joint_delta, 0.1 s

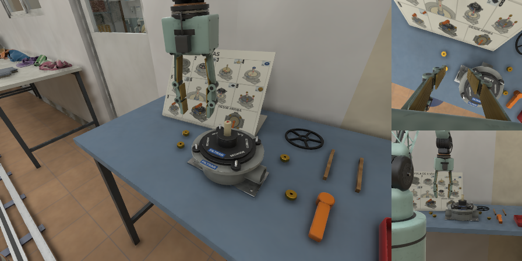R joints 13 34 117 1 28 -29, 681 -152 150, 1 1 -100, 26 -96 0, 73. Torso joints 157. Base. Camera 276 -490 406, 64 55 -54, 62 -78 -6

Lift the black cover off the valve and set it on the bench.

R540480491491534522500 B500500500
